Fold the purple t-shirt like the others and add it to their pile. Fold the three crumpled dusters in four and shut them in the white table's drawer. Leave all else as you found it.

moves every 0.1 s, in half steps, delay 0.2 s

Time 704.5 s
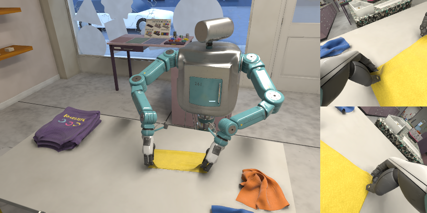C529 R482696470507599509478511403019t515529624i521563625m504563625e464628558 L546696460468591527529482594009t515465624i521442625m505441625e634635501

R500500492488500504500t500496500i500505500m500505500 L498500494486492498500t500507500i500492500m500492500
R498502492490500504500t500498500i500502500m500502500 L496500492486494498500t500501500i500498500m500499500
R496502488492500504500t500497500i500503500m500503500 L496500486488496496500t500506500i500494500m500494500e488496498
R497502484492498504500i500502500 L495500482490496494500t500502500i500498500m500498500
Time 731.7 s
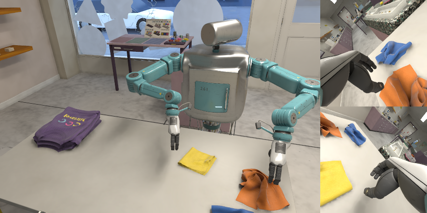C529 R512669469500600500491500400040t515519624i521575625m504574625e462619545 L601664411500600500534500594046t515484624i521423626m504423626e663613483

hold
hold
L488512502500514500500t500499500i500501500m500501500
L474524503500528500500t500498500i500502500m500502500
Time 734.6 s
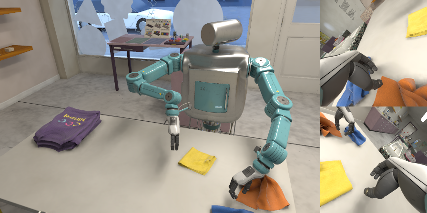C529 R513669469500600500491500400040t515519624i521575625m504574625e462620545 L574693414498600500596502527030t515476624i521431625m504430625e628631481

L500518500
L500518498
L500516498
L498510500
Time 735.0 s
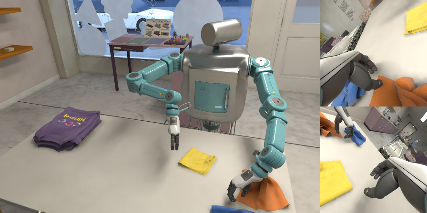C529 R513669469500600500491500400040t515519624i521575625m504574625e462620545 L574697414497600500596502527030t515476624i521431625m504430625e623632481

L500504500
hold
hold
L500502500
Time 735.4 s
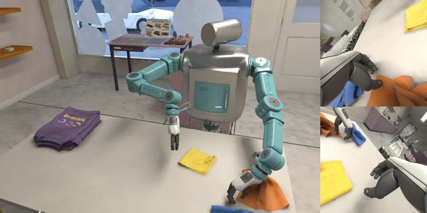C529 R513669469500600500491500400040t515519624i521575625m504574625e462620545 L574699414498600500596502527030t515476624i521431625m504430625e621632482

L500504500
L500506500
L500508500
hold
hold
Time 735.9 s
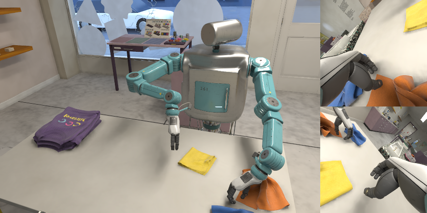C529 R513669469500600500491500400040t515519624i521575625m504574625e462620545 L574699414498600500596502527030t515476624i521431625m504430625e619631482

L502508502t499498501i500501500m500502500
L504508502t500495499i500504499
L506508502t500499500i500502500m500502500
L506508502t500496499i500503499
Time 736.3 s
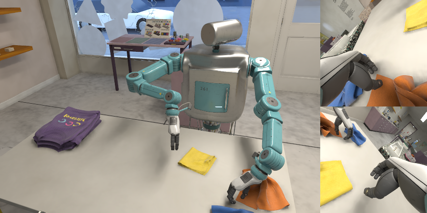C529 R513669469500600500491500400040t515519624i521575625m504574625e462620545 L574699414498600500596502527028t515475624i521432625m504432625e620632482

Lt501487497i499508498m500504498
L506506502t500498501i500504500m500505500
Lt500499501
L506504502t500499500i500500501m500501500
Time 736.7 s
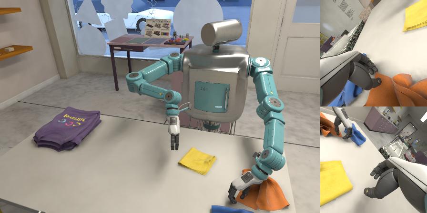C529 R513669469500600500491500400040t515519624i521575625m504574625e462620545 L575699414498600500596502527016t515467623i521438624m504434624e622632482

L506504502500500500500t501484495i499511497m500506498
L506504502t502480493i499514495m500507497
L504502502t503474488i499518492m500510496
L504500502t503481490i500514493m500508497
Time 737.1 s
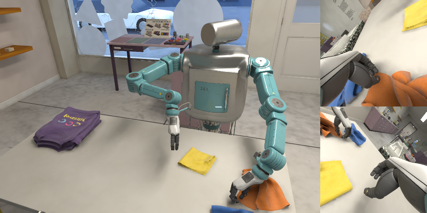C529 R513669469500600500491500400040t515519624i521575625m504574625e462620545 L576700414498600499596502527000t516456620i520446623m504441623e626633482

L504500500i500515493
L504500500t503486494i499514495m500503500
L502498500t500511506i499497503m500497504
L504500502t500508506i499498503m500499504
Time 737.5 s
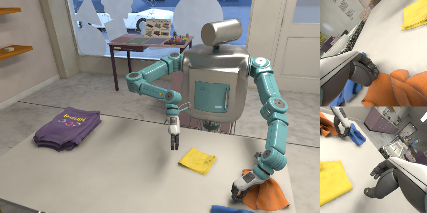C529 R513669469500600500491500400040t515519624i521575625m504574625e462620545 L576700415498600500596502527000t515451619i522446623m504447622e628634482

L504500502t500505504i501501501m500500502
L504502502t500499502i500504501m500503501
L504504500t500497501i500506500m500504501
Lt500496500i500507499m500504500
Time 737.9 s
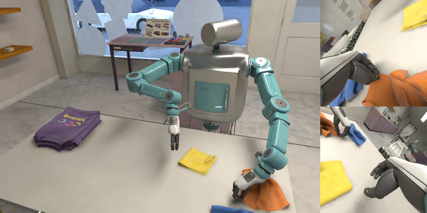C529 R513669469500600500491500400040t515519624i521575625m504574625e462620545 L577699415498600499596502527000t515458624i521445626m504446625e630634481

Lt500496500i500507498m500506500
Lt501491496i499510496m500503498
Lt503478490i497518492m501507496
Lt505464482i496526486m501512493
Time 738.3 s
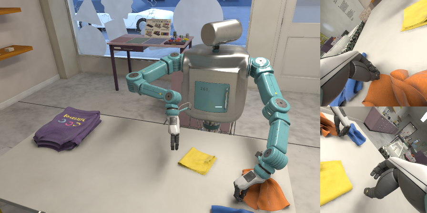C529 R513669469500600500491500400040t515519624i521575625m504574625e462620545 L577699415497600499596503527000t515457625i522448626m504451626e629634481

Lt505464482i495526486
hold
hold
L502492502
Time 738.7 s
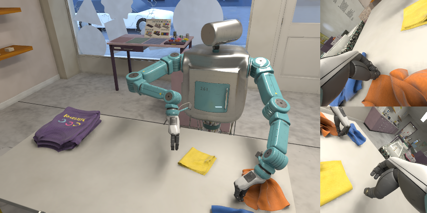C529 R513669469500600500491500400040t515519624i521575625m504574625e462620545 L577699415498600499596502527000t514451624i523451625m505453625e629634481

L504480502
L506472500e530484495
L504472502e526482495
L504472502
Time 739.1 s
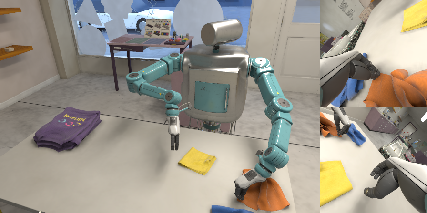C529 R513669469500600500491500400040t515519624i521575625m504574625e462620545 L578696415498600499596502527000t514451624i523451625m505453625e634632481

L504474502t501505501i498499500m499497501
L502484502
hold
L500500500t501496498i499507497m500500499
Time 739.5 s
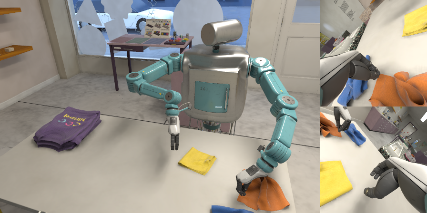C529 R513669469500600500491500400040t515519624i521575625m504574625e462620545 L579691416498600499596502527000t515454624i522447626m505451625e638630480

Lt501495497m499500499
Lt501496498i500506498m499500500
Lt500500499i500503499m499498501
hold
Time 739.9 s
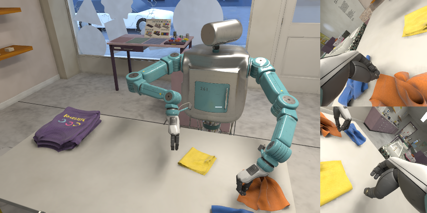C529 R513669469500600500491500400040t515519624i521575625m504574625e462620545 L579691415498600500596502527000t514454623i522448626m504451624e638630480

Lt500501499
Lt500500499
Lm499498501
L502494502500490500500t500501500i500501500m499497501
L502488504500476498500t500504500i500498500m499495501
L506484506500468498500t500511501i501491501m500490501
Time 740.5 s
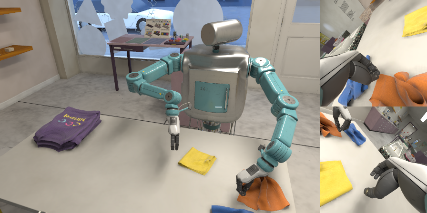C529 R513669469500600500491500400040t515519624i521575625m504574625e462620545 L579690416498600500596502527000t514455622i522448626m503451625e638630480

L504484508500466500500t500507501i500495500m500495501
L504484508500466500500t500509501i500492500m501493500
L504486508502468500500t501503501i499497500m501497500
L504486508502468500500t501506501i499494500m501494500e524474501
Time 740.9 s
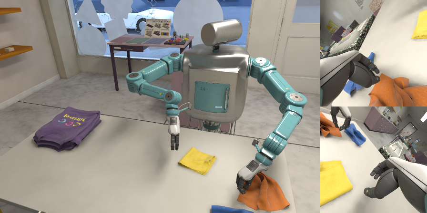C529 R513669469500600500491500400040t515519624i521575625m504574625e462620545 L580687417499600499587501549006t514464623i523443626m503443626e647627481

L504484508500466500500t501502500i499498500m500498500
L504484508500466500500t500505500i500495500m500495500
L504488508502468500500t500501500i500499500m500499500
L504492508502466500500t501504500i500497499m501496499
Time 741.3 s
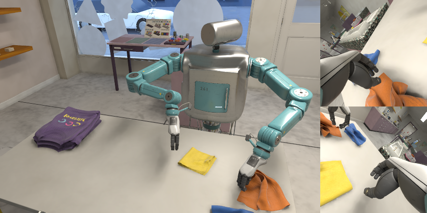C529 R513669469500600500491500400040t515519624i521575625m504574625e462620545 L581684419499600499573501568016t514469624i522438626m504438626e652622481

L506496510502466500500t501501500i499499499m501499499
L506500510500466500500t501503501i499497500m500497500
L506502510500466500500t500502500
L506502510500464500500t500502500i500498500m500498500
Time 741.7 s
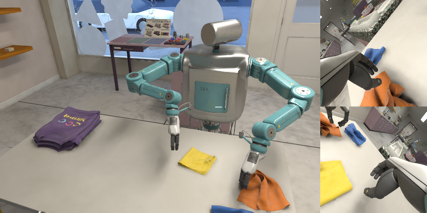C529 R513669469500600500491500400040t515519624i521575625m504574625e462620545 L582683421500600500551500586022t515472624i521435625m504435625e655621481

L506502508500464500500m500499500
L506502508500466500500t500502500i500498500m500498500e492498498
L506502510500466500500
L508502510500466500500t500502500i500498500m500498500
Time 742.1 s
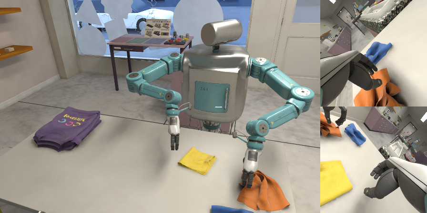C529 R513669469500600500491500400040t515519624i521575625m504574625e462620545 L583683423499600500528500596026t515474624i521433625m504433625e654621481

L506504512500466500500
L506506510500466498500t500502500i500498500m500498500
L504508508500468498500i500499500
L504512506502476500500m500499500
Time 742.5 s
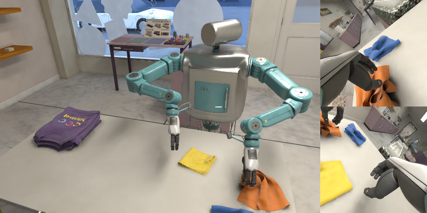C529 R513669469500600500491500400040t515519624i521575625m504574625e462620545 L585684425500600499502501600030t515476624i521430625m504430625e651623481

L502518504502488500500
L502524502500494500500
L500526502500496500500
L500518502
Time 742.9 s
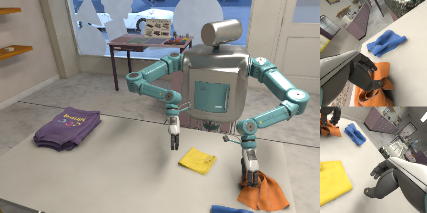C529 R513669469500600500491500400040t515519624i521575625m504574625e462620545 L585687426500600500490500600032t515477624i521430625m504430625e649625481

hold
L500502500
hold
hold
